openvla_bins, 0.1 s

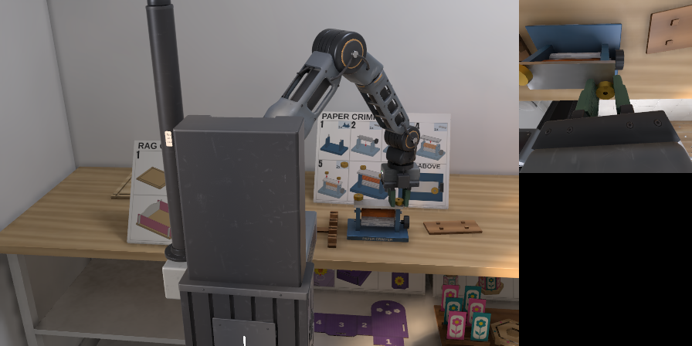R 387 76 1604, 4 93 38, 100 -4 -1, 26. Base. Camera 799, -4 -93 -37

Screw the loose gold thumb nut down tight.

128 128 128 128 150 137 98 128 128 128
